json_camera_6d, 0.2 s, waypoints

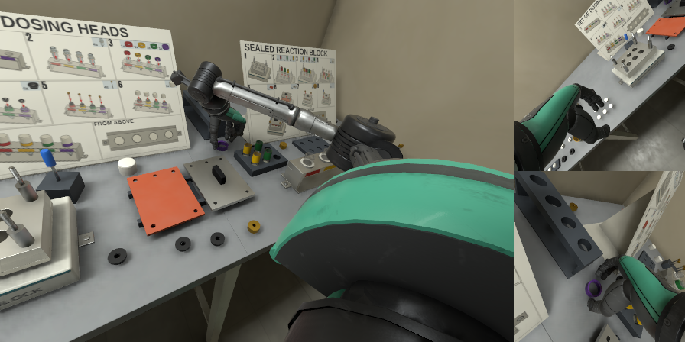R -102 -90 654, -20 75 63, 53 -46 72, 49, tips 15 15 124, 23 79 125, 6 79 125, -10 40 66, -21 39 59. L -430 142 -37, -19 75 63, 34 65 -68, 37, tips 15 -21 124, 23 -73 126, 6 -73 125, -10 -40 66, -22 -39 60. Base. Head -55 32. Camera 390, 19 -75 -63
{"right": {"position": [-0.102, -0.090, 0.654], "rotation": [-0.828, -0.469, 0.307, 0.526, -0.460, 0.716], "gripper": 0.049, "thumb": [0.015, 0.015, 0.124], "index": [0.023, 0.079, 0.125], "middle": [0.006, 0.079, 0.125], "ring": [-0.010, 0.040, 0.066], "little": [-0.021, 0.039, 0.059]}, "left": {"position": [-0.430, 0.142, -0.037], "rotation": [0.920, -0.083, 0.382, 0.340, 0.653, -0.677], "gripper": 0.037, "thumb": [0.015, -0.021, 0.124], "index": [0.023, -0.073, 0.126], "middle": [0.006, -0.073, 0.125], "ring": [-0.010, -0.040, 0.066], "little": [-0.022, -0.039, 0.060]}, "base": [0.000, 0.000, 0.000], "head": [-0.960, 0.561]}

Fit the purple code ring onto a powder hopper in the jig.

{"right": {"position": [-0.103, -0.086, 0.658], "rotation": [-0.828, -0.470, 0.307, 0.526, -0.459, 0.716], "gripper": 0.050, "thumb": [0.015, 0.014, 0.124], "index": [0.023, 0.079, 0.125], "middle": [0.006, 0.079, 0.125], "ring": [-0.010, 0.040, 0.066], "little": [-0.021, 0.039, 0.059]}, "left": {"position": [-0.430, 0.142, -0.037], "rotation": [0.920, -0.083, 0.382, 0.340, 0.653, -0.677], "gripper": 0.038, "thumb": [0.015, -0.021, 0.124], "index": [0.024, -0.073, 0.126], "middle": [0.006, -0.073, 0.125], "ring": [-0.010, -0.041, 0.066], "little": [-0.021, -0.039, 0.059]}, "base": [0.000, 0.000, 0.000], "head": [-0.959, 0.561]}
